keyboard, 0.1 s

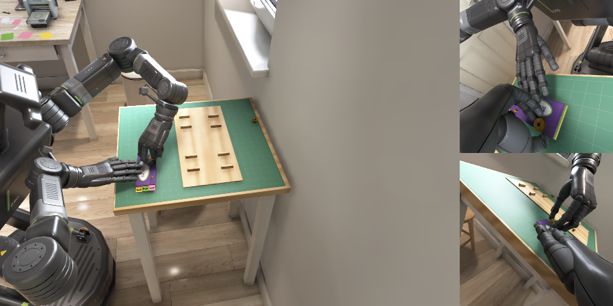R -333 804 656, 13 97 22, 82 -23 52, 30, tips 55 104 75, 27 143 97, 4 153 102, -18 145 97, -40 123 85. L -207 752 736, 0 100 0, 51 0 86, 27, tips 14 -26 124, 23 -68 125, 6 -68 125, -10 -41 64, -21 -40 58. Base. Camera 1563, 4 70 71, 100 -6 0

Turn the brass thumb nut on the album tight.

R> x15 L> q11
